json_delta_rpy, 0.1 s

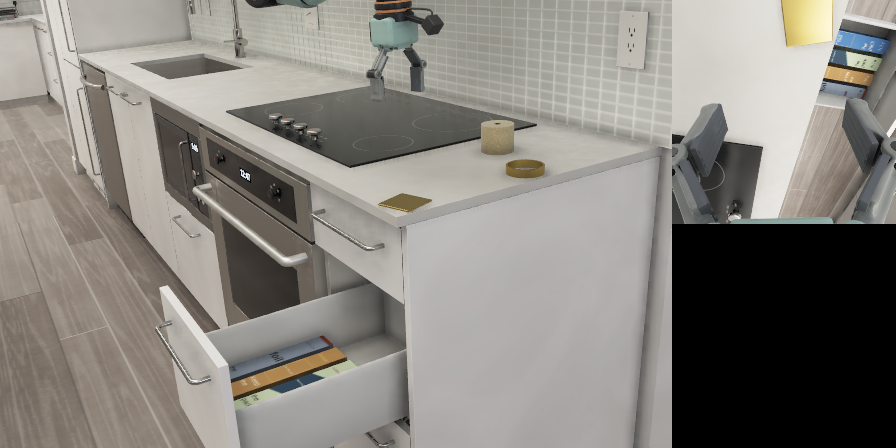R 508 272 1102, 2 1 -100, 39 -92 0, 87. Base. Camera 1676 -208 1347, -90 27 -36, 31 95 -7

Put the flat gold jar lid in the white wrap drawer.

{"arm": {"position": {"x": 14.2, "y": -5.3, "z": 1.8}, "rotation": {"roll": 0.0, "pitch": -0.1, "yaw": 1.5}}}
